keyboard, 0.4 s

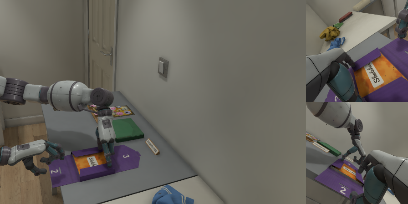R -332 659 810, 51 82 26, 73 -57 37, 40, tips 22 17 145, 22 100 146, 8 54 93. L -149 676 923, 0 100 0, -45 0 89, 79, tips 22 9 151, 22 -126 153, 8 -54 93. Base. Camera 713, 4 40 91, 100 -9 0

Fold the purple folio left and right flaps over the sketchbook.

L> x4 index 0 6 2
